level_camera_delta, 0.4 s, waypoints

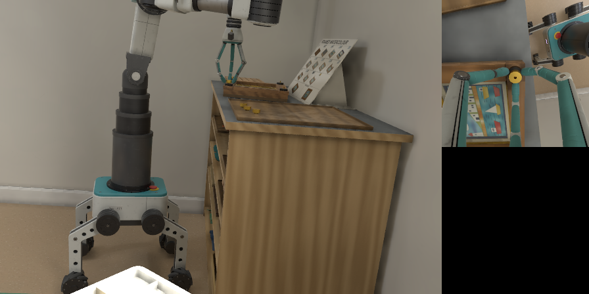R 45 149 1768, 0 100 0, -80 0 60, 26, tips 0 -21 199, 16 10 200, -16 10 200. Base. Camera 1016, 2 23 97, 100 -8 0

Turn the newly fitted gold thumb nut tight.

R500500499499372500506t500500500i503502500m496502500 B500500500
